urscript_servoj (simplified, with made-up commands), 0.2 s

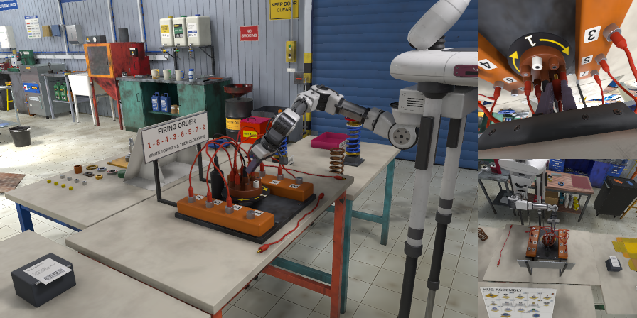R joints -5 108 -92 106 71 -90 104, 619 441 181, 58 12 -80, -15 99 3, 16. Torso joints 620. Base. Camera -292 1429 662, 67 -68 -31, -72 -69 -4
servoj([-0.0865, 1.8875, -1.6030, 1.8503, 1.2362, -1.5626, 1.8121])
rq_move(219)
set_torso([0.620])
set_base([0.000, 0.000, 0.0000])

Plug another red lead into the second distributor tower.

servoj([-0.0892, 1.8855, -1.6162, 1.8398, 1.2108, -1.5562, 1.8065])
rq_move(255)
set_base([0.000, 0.000, 0.0001])
